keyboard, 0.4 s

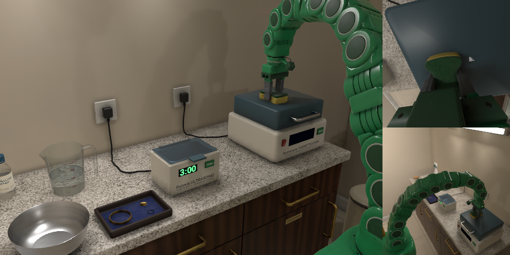R 314 409 1329, 0 100 -1, 84 0 55, 46. Camera 628, 0 38 93, 100 0 0

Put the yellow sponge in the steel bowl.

> a6 r16 s6 x3
